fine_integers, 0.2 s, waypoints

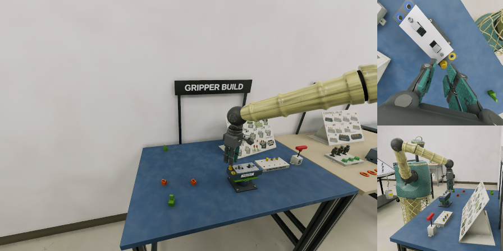R 659 -233 153, -1 0 -100, -65 76 0, 27. Base. Camera 143 -3 559, 92 -3 -39, -3 -100 0
65916,-23283,15271,10944,-29390,-21,2662,0,0,0

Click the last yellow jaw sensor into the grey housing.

69972,-32124,17254,15338,-27375,-42,2674,-3,14,2
